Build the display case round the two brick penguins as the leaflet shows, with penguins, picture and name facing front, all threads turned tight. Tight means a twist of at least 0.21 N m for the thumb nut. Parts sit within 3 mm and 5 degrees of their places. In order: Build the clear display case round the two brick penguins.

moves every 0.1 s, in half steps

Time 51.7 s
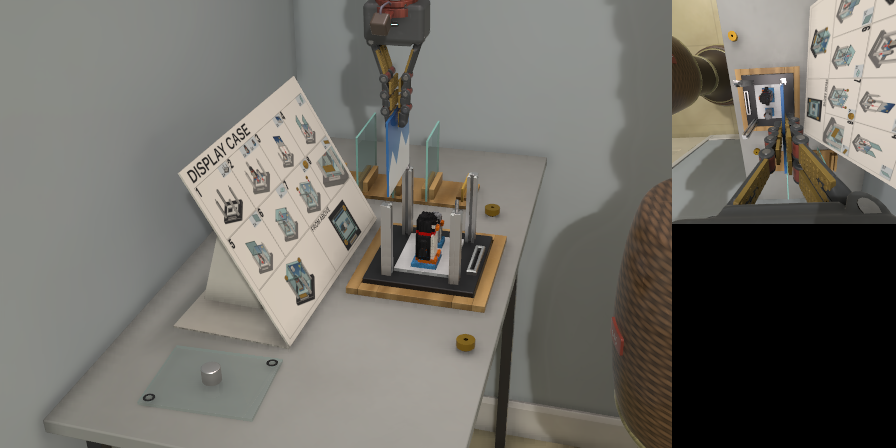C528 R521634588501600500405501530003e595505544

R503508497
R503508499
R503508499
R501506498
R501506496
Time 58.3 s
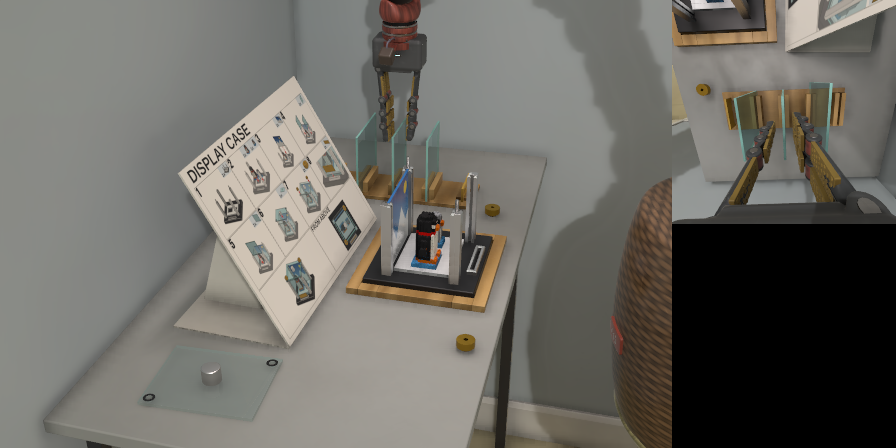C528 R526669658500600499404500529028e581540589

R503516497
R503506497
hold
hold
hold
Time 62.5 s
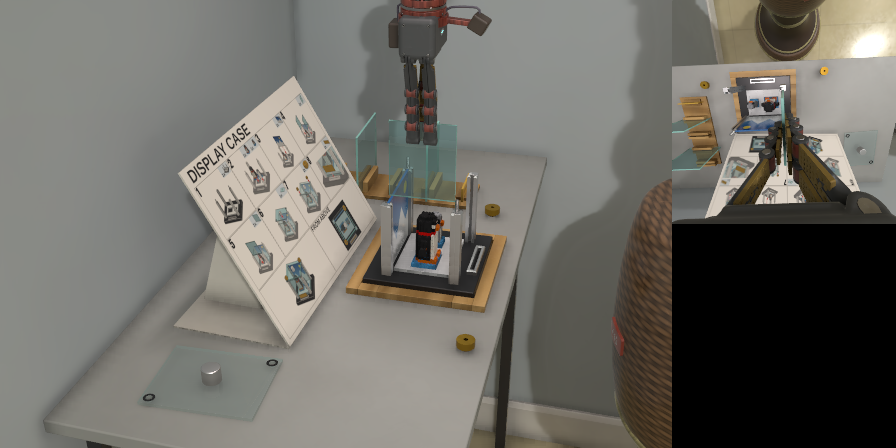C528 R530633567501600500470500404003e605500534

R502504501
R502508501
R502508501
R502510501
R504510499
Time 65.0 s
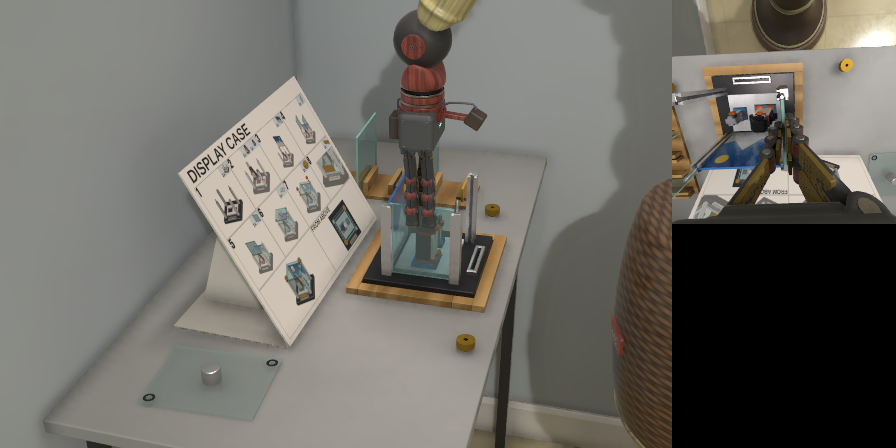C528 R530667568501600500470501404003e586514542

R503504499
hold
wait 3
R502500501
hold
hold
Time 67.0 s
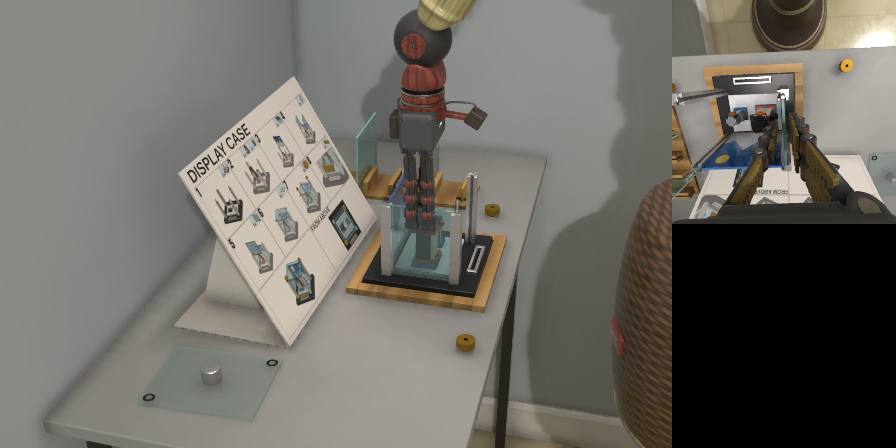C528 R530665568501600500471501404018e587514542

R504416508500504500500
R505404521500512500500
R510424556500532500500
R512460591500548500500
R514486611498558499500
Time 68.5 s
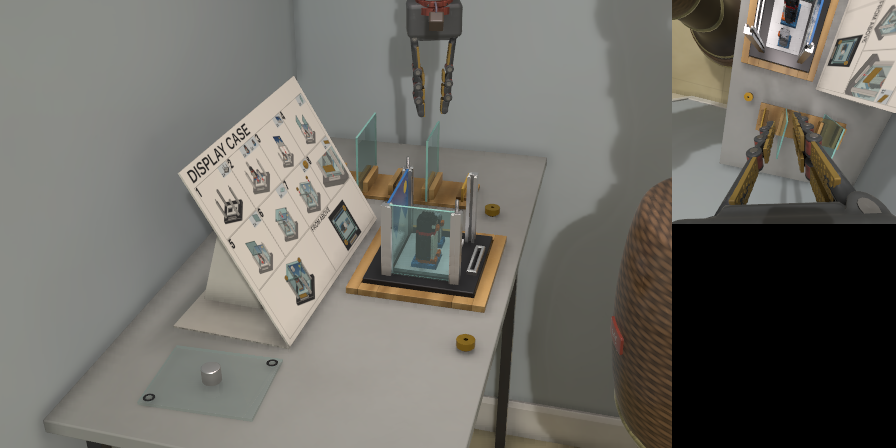C528 R540647640500600499400501505028e594517572

R516500597502554501500
R511524570502538501500
R506548536503520499500
R503550510503508499500
R500536500
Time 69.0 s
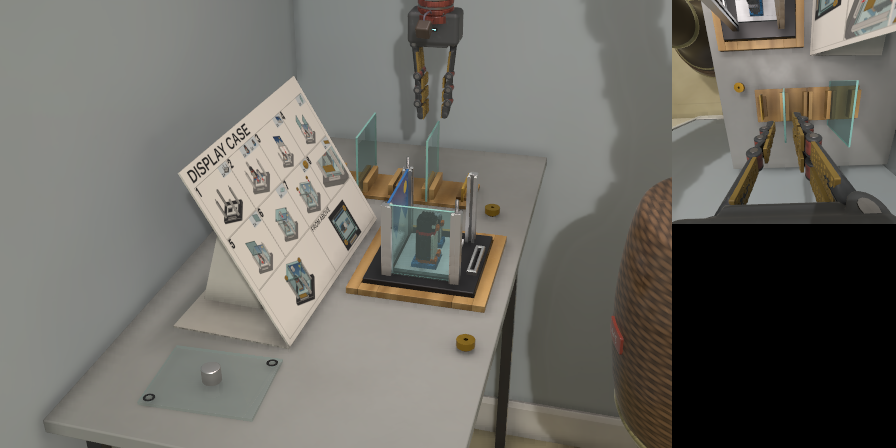C528 R541656653501600499404501530028e592526583

R501518496
hold
hold
hold
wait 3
R501494496
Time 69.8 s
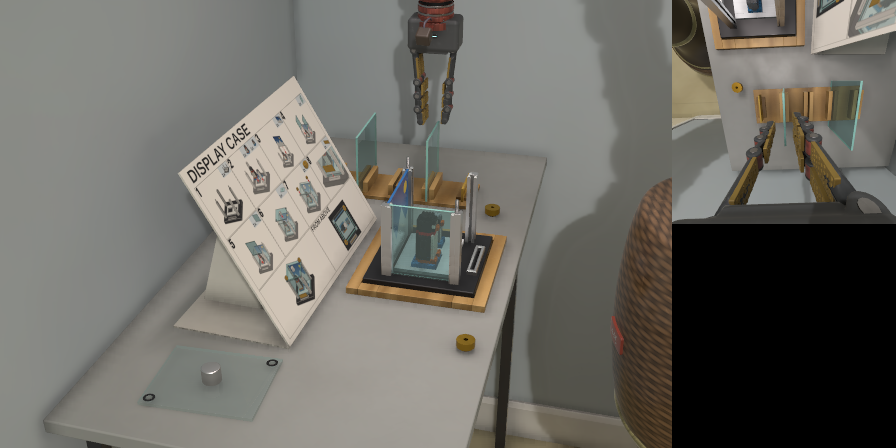C528 R542658653501600500404501529028e592527583

hold
hold
hold
R503510499
R502524501
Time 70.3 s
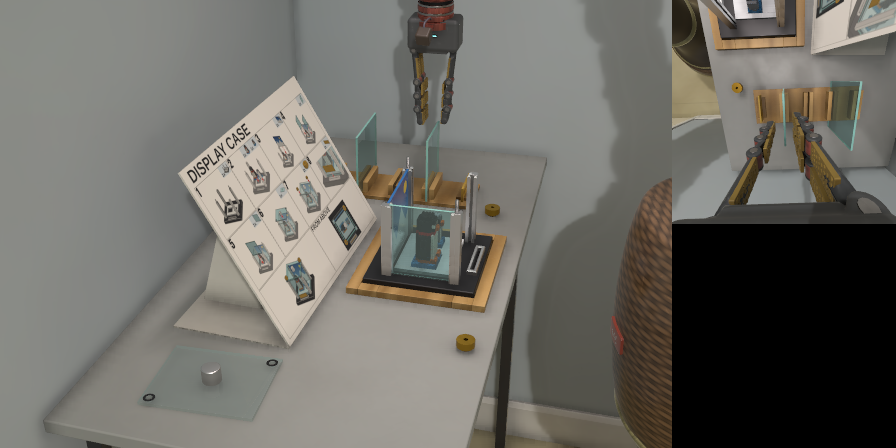C528 R541659653500600500404500529028e591528583

R503534499
R501532498
R501532496500500500500
R501528496500500500472
R503522499
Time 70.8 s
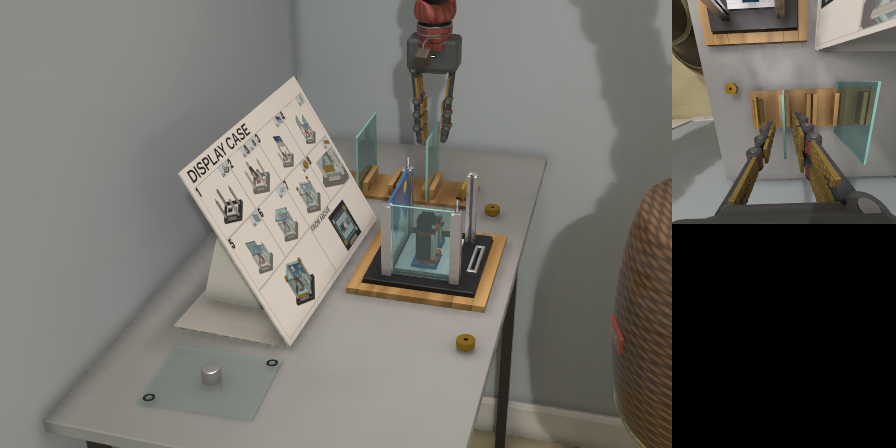C528 R541668653501600499404501529028e589533587

R503516499
R503508499
hold
hold
hold
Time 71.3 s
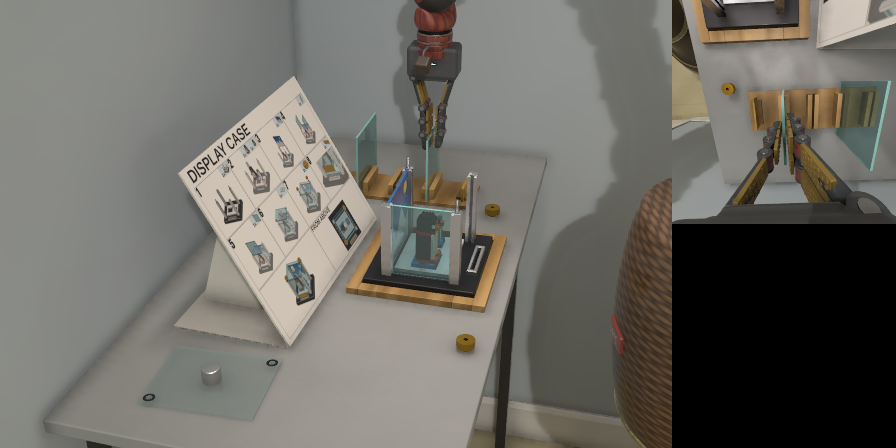C528 R541671653501600499404501529003e589534587

hold
hold
hold
R501474498
R501446496
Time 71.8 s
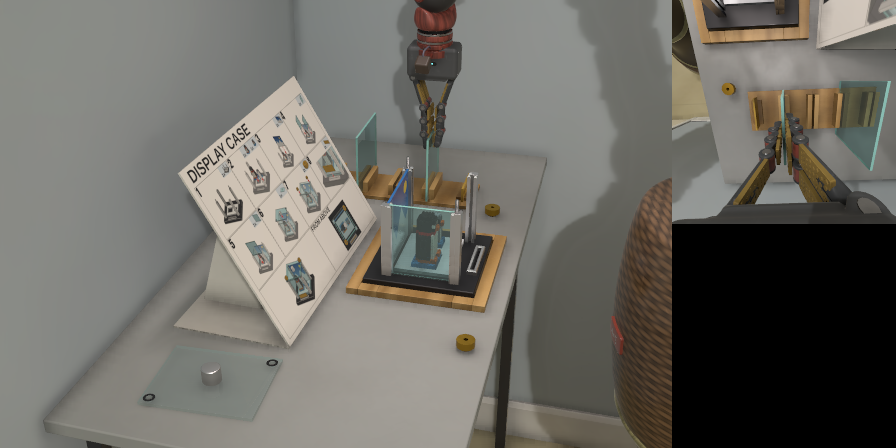C528 R541670653501600499404501529003e589534587

R501412490500494500500
R504396478500484500500
R501406460500466500500
R500430441499450497500
R499448432499442497500
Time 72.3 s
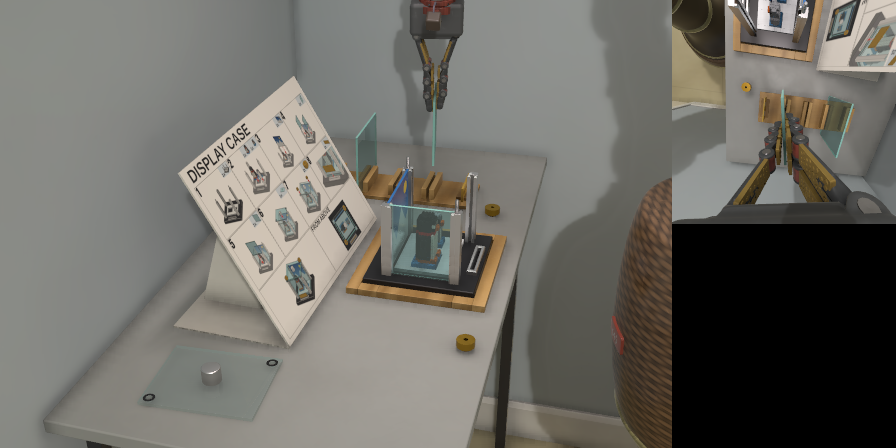C528 R541648645501600500400501507003e594520576

R499450432498442499500
R501452432498442499500
R501452430500440500500
R501452430500440500500
R499452430498442499500
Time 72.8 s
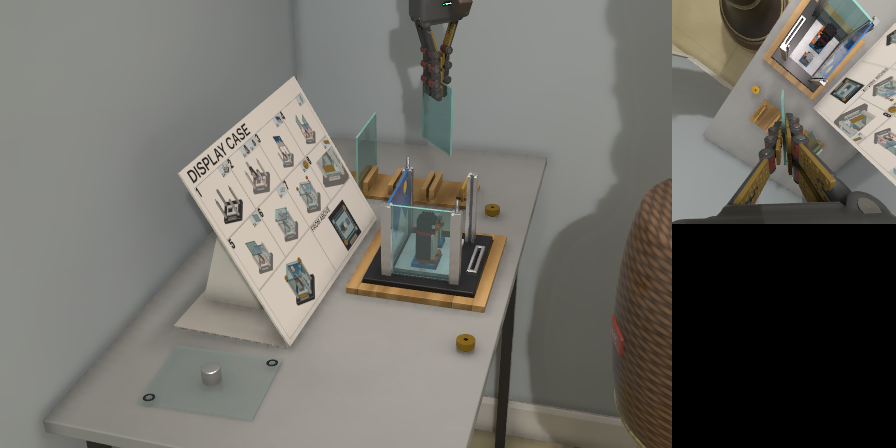C528 R541637628501600501411501455003e599509562

R499452432498442499500
R499452432498442499500
R501452432498442499500
R501454432498442499500
R500460434498444499500
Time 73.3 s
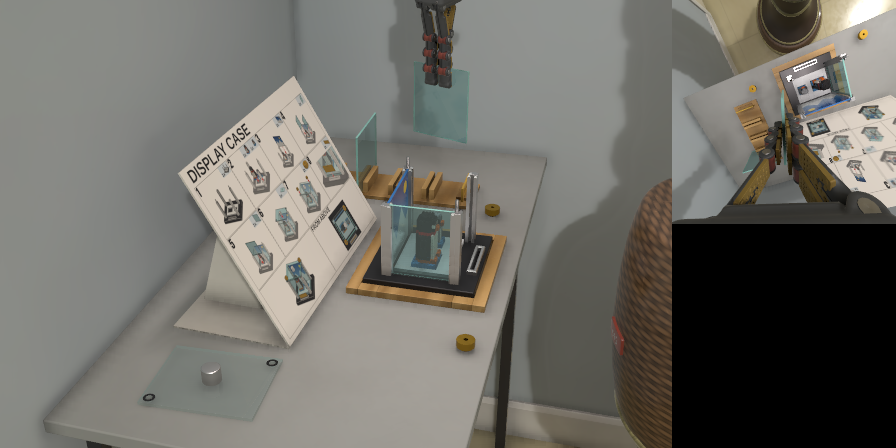C528 R540625610501600501446501416003e606502548

R500472441498448499500
R500508460498466499500
R500540481498484499500
R502546494
R501530498
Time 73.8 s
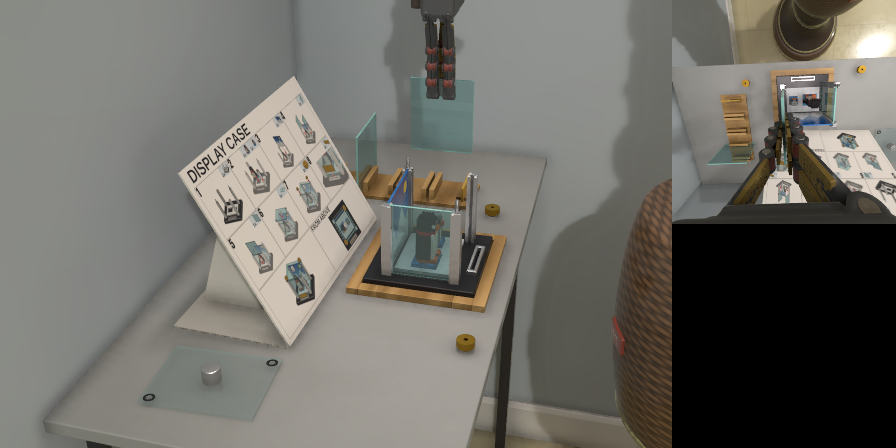C528 R540629601502600500470500404003e606501546

R503518497501500503500
R503512497
R503506497
hold
hold
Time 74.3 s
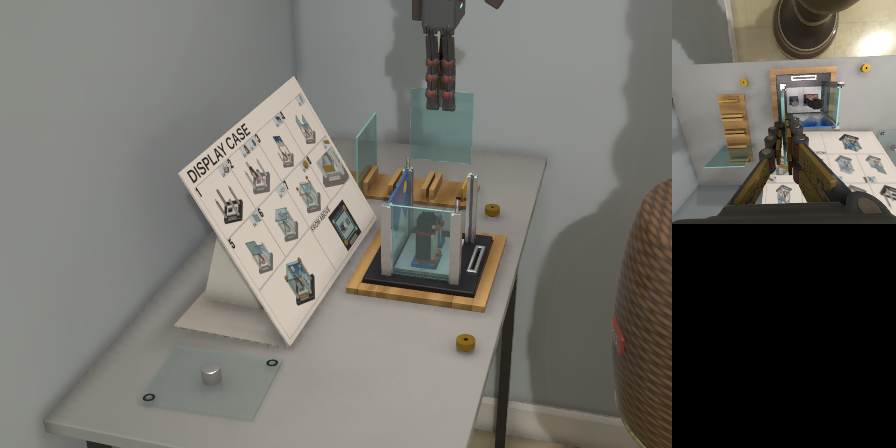C528 R540633601501600500470500404003e605502546

hold
hold
R503500497
R503506497
R503508497
R501508498
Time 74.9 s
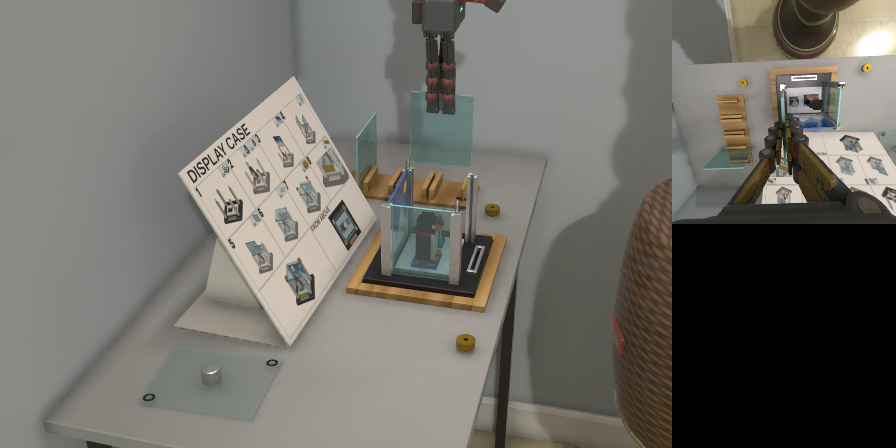C528 R540634601501600500470500404003e605503547

R501508498
R503508497
R503506497
R503506499
R501506498
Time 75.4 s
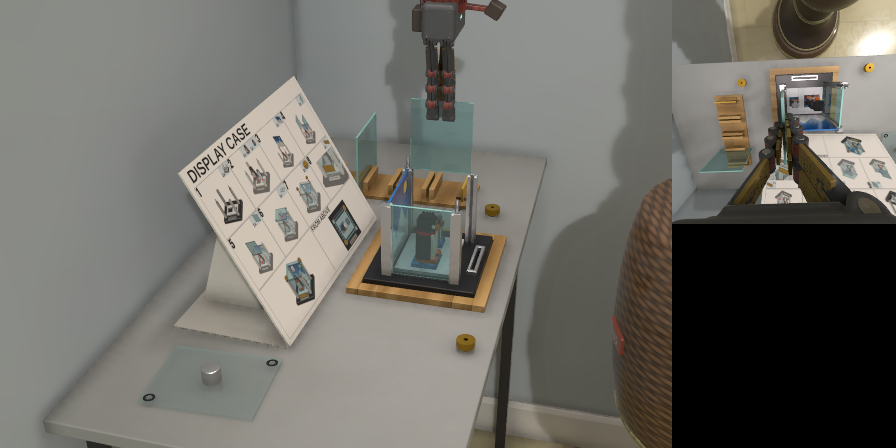C528 R540637601501600500470500404003e603504548

R501506498
R503502499
hold
R503496497
hold
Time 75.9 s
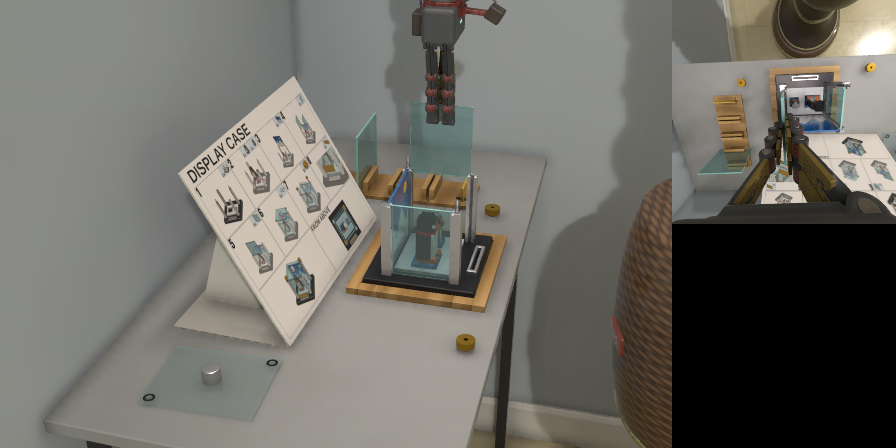C528 R540639601501600500470500404003e603504548

R501500498
R501516498
R501536496
R503554497
R503560497
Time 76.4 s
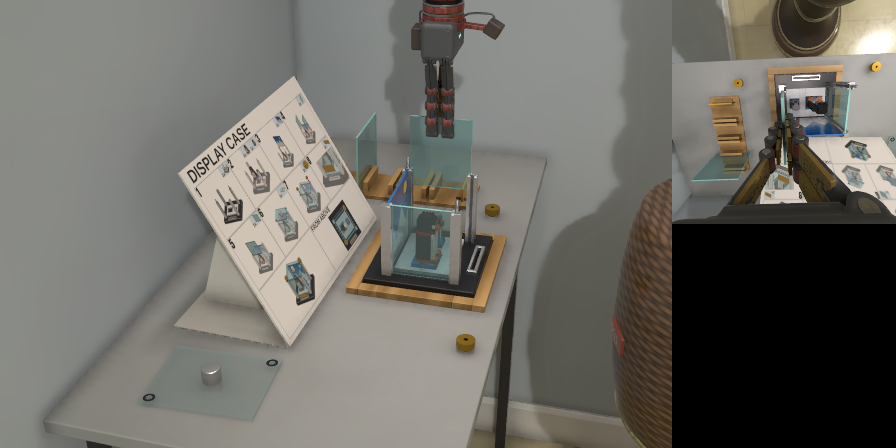C528 R540646601501600500470500404003e600507551

R503560499
R503560499
R503560499
R503556497
R503542497
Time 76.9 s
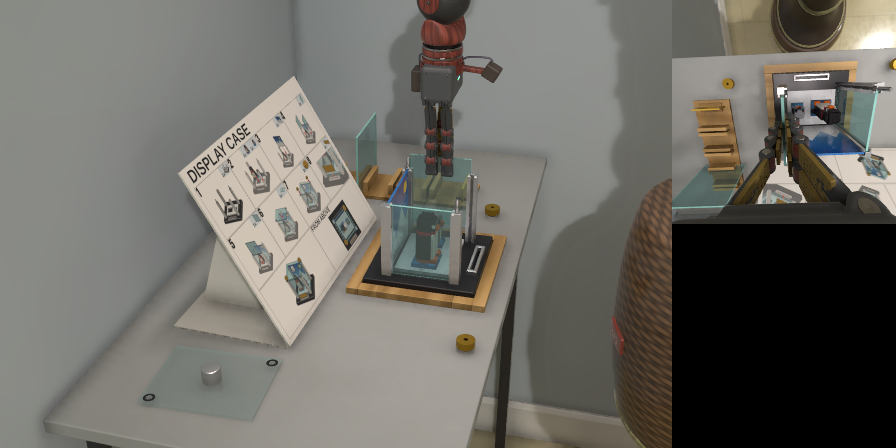C528 R540663601501600500470500404003e593514557

R503526497
R503514499
R501510498
R501504498
hold
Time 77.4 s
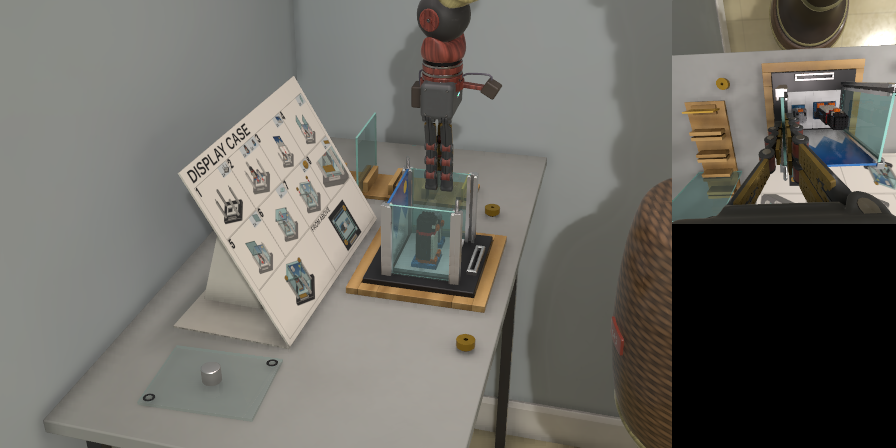C528 R540668601501600500470500404003e590517559

hold
R503498497500500500512
hold
hold
R503498499
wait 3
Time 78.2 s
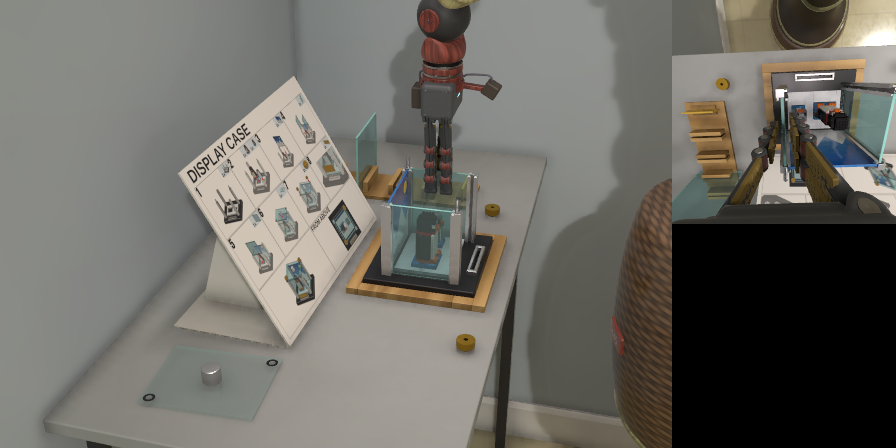C528 R540668601501600500470500404018e590517559

hold
hold
hold
R501474498
R501448498500500500510
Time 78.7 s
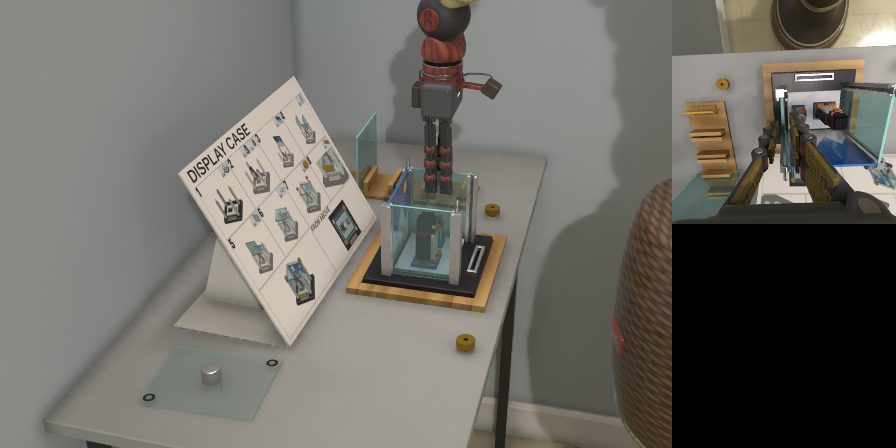C528 R540667601501600500470500404018e591516558

R499416504502504501500
R495402515500512500500
R482422540500532500500
R470460566500548500500
R464488578498556499500
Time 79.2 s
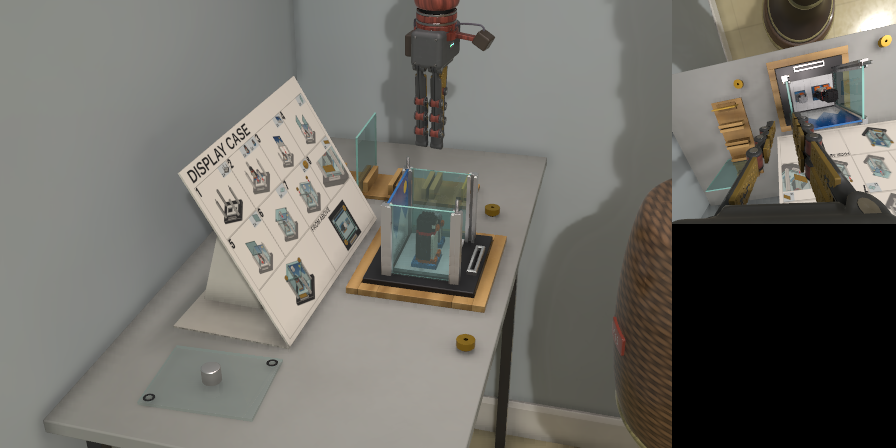C528 R536649609500600501452501412028e595511556

R461494580498558499500
R464496576500560500500
R465492575502560501500
R465492575502558501500
R465492575502556501500
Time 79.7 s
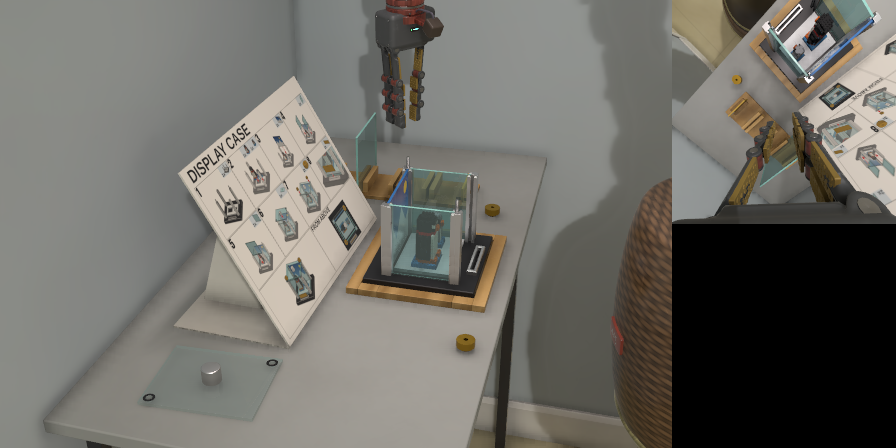C528 R526648630501600499414500450028e587519569

R464494576502558501500
R462494576502558501500
R463494574502558501500
R466494573501556503500
R468494573501556503500
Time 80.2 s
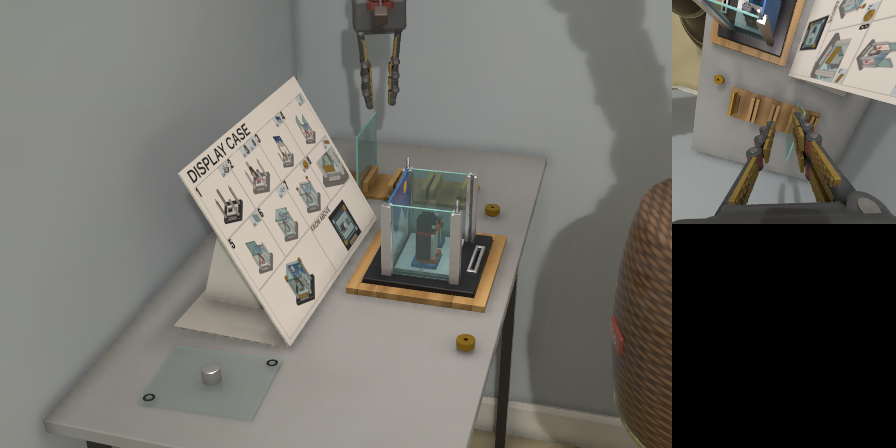C528 R516647650501600499400501500028e580532582

R470500568502552501500
R476524549502538501500
R487548525502522501500
R497550508
R502536501
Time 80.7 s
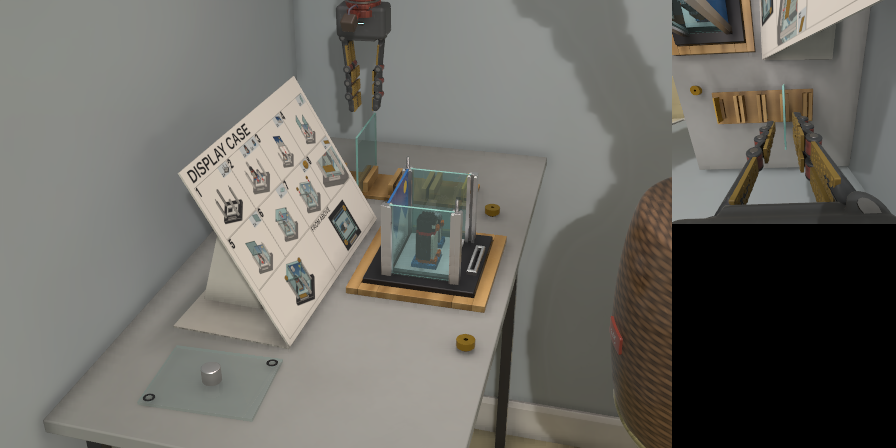C528 R510656662501600499404501529028e575545590

R503516497
R503504497502500501500
hold
hold
R503510499
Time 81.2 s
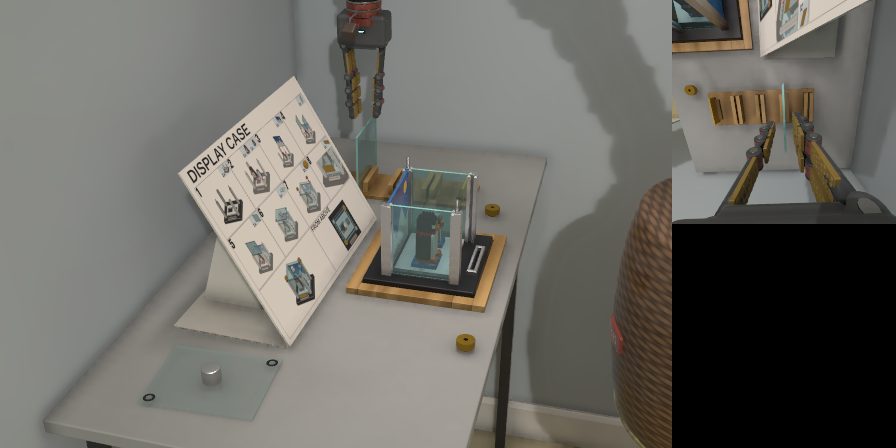C528 R510658662501600500404501529028e574545590

R503524499
R503532499
R501530498500500500500
R501528498
R501528496500500500472
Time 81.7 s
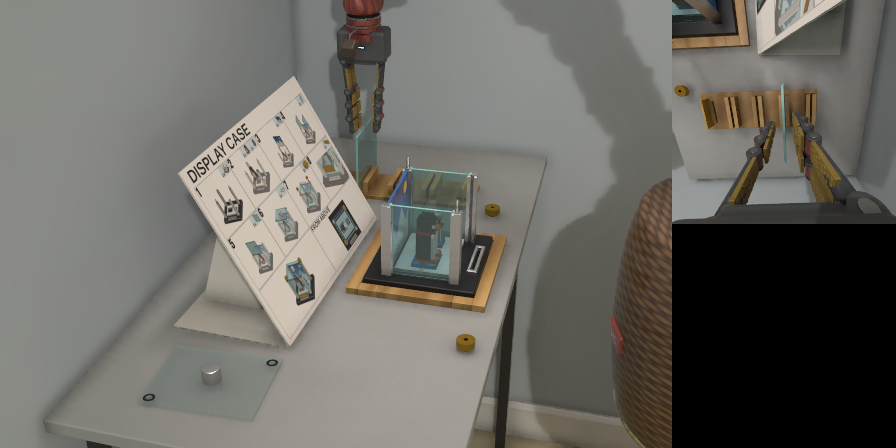C528 R510666662501600499404501529028e573550592

R503522497
R503516499
R503506499
hold
hold
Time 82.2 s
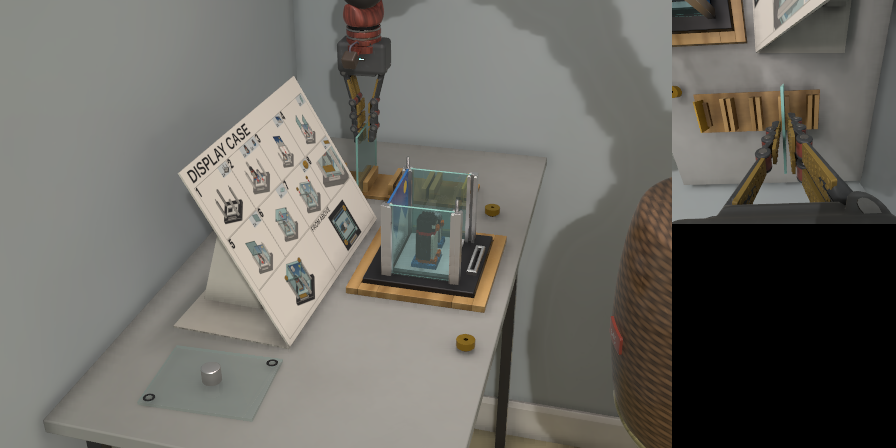C528 R510671662501600499404501529006e572552593

hold
hold
hold
hold
R503474497
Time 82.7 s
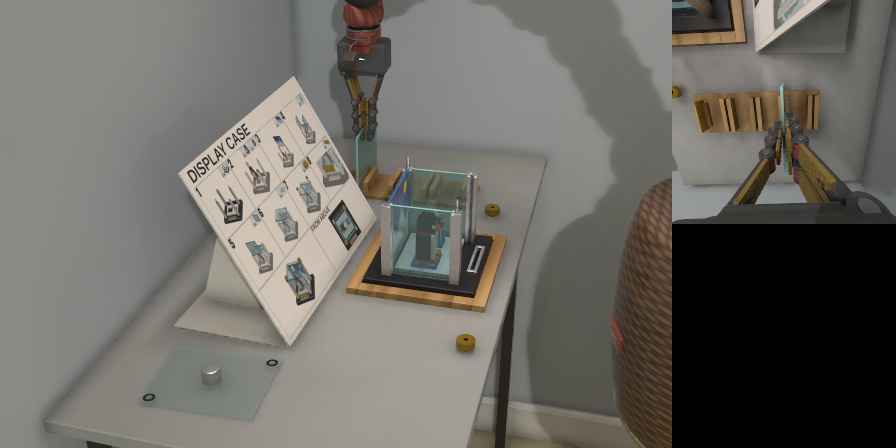C528 R510671662501600499404501529003e572552593

R503448497
R503414499
R503398497
R505386491
R509388482
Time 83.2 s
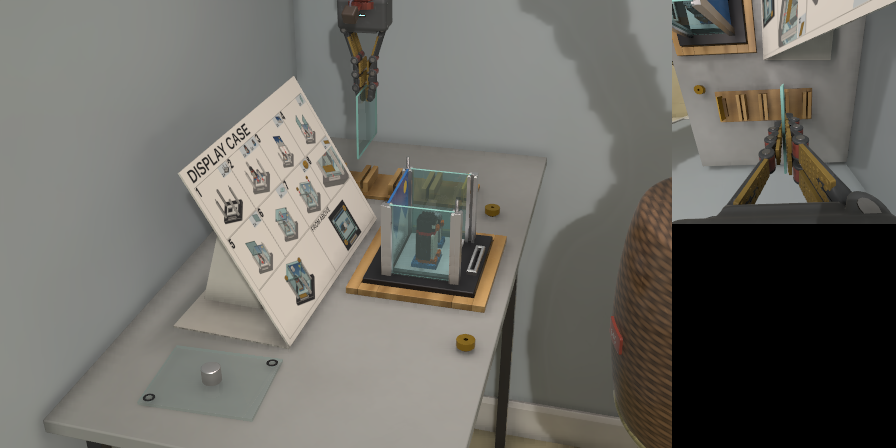C528 R511648661501600500404501529003e576541589

R516394466
R526404445
R536424424
R541446408
R546466400
